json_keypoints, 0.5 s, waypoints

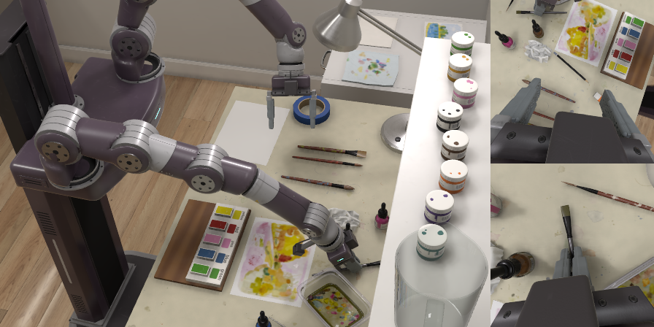R 688 -65 17, 41 21 -89, 45 -89 0, 7. L 473 172 235, 13 -51 -85, -97 -23 -1, 94. Base. Camera 853 -1153 1484, -26 66 -71, 95 30 -7
{"right": {"points": [638.7, -89.4, 123.6, 681.9, -52.3, 17.1, 694.3, -76.8, 17.1]}, "left": {"points": [456.9, 233.3, 337.1, 417.3, 158.3, 234.9, 528.1, 184.9, 236.0]}, "base": [0.0, 0.0, 0.000]}

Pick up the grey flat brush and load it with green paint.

{"right": {"points": [638.5, -90.0, 143.0, 683.1, -56.4, 36.3, 692.1, -74.4, 36.3]}, "left": {"points": [458.8, 233.1, 336.7, 419.1, 158.1, 234.4, 529.9, 184.7, 235.4]}, "base": [0.2, 0.0, 0.000]}
